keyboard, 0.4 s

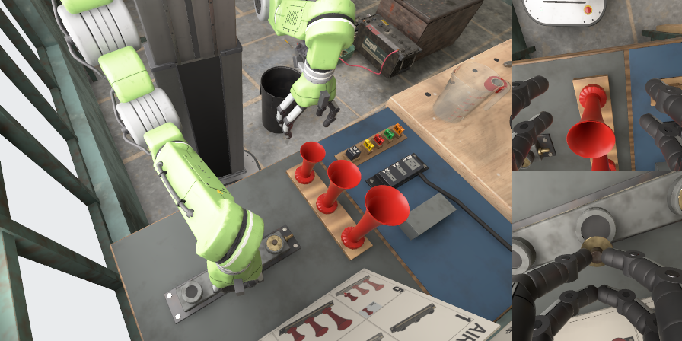R -22 627 110, 1 100 -4, 98 0 22, 6, tips 18 -11 146, 18 12 146, -18 6 143, -18 -6 143. L 134 552 458, 0 100 0, 93 0 36, 85, tips 18 50 147, 18 -50 147, -18 -50 147, -18 50 147. Base. Camera 715, 2 86 50, 100 -3 0

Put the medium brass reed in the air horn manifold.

R> a1 f5 w3 x6
